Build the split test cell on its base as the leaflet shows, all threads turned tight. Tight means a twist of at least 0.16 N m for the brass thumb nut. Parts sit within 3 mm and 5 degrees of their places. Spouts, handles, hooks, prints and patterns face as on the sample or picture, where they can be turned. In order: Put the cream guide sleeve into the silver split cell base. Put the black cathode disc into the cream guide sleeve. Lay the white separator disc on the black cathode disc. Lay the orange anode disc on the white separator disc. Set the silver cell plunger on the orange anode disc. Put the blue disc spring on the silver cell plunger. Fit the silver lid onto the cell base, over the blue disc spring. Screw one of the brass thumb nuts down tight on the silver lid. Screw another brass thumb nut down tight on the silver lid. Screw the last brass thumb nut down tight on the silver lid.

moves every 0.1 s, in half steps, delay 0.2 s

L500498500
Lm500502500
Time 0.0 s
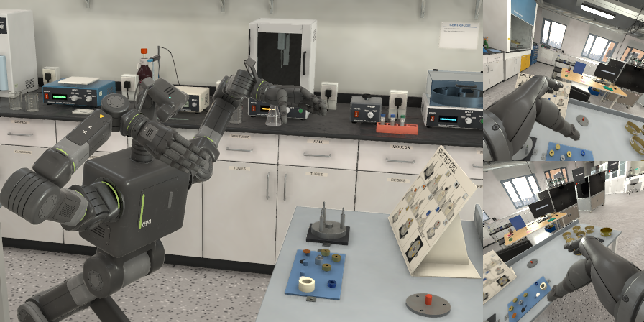C518 R474615625579558520533487406096t515488623i521606624m504606625r487607622l472604602e388625580 L545605697534550421407528477096t515512623i521394624m504394625r487393622l472396602e495613804

Li498500500m500519499r500511501l500502501
Li496500500m500544485r500542494l502524507
Li495500500m501554462r502563467l506554496
Lm502539457r503549448l507560468
Li498500500m502516471r502521458l505536455
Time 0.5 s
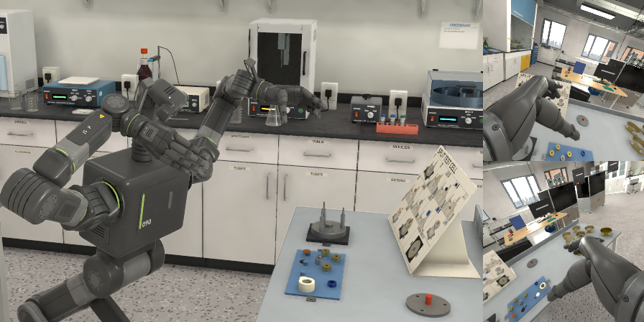C518 R474615625579558520533487406096t515488623i521606624m504606625r487607622l472604602e388625580 L545605697535550421407528477080t515512623i517394624m505441608r488440612l474426609e495613804

Lm501503488l501510466
Lm500501494l500499485
Lm500500495r500500498
L500500500r500500498l500499497
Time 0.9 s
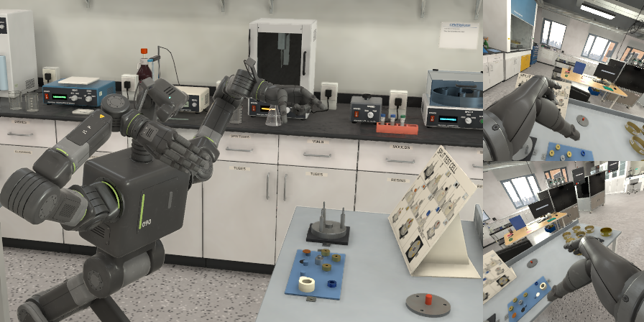C518 R474615625579558520533487406096t515488623i521606624m504606625r487607622l472604602e388625580 L545605697535550421407528477072t515512623i515395624m506456577r490461570l478462562e495613804

L506502506498498501500m500500499r500500498
L512504516497496502500r500500498
L521506529496494505500
R500498500 L529512543496492505500r500499499l501500500e505534520
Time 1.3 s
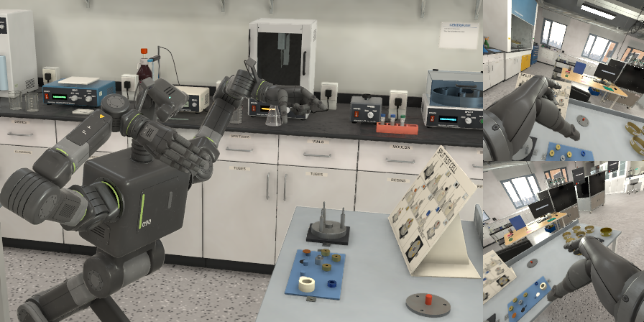C518 R474615624579558520533487406096t515488623i521606624m504606625r487607622l472604602e388625580 L546606698535549420407527476072t515512623i515394624m506456574r490461568l478461560e495614805

L538518550495490507500r500499499e505542525
L542528557492488509500e511552526
L545536557491488512500e519564526
L548548555492488514500e525572523
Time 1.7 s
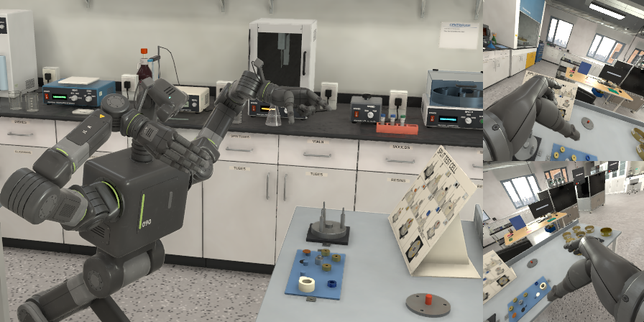C518 R474615625579558520533487406096t515488623i521606624m504606625r487607622l472604602e388625580 L553609708538548421407522469072t515512623i515394624m506456574r490460566l479461559e497622809

L548560546494490517500e532578516
L546570536495494519500e540584509
L541576518498498520500e547584501
L534582499499502519500e554584490
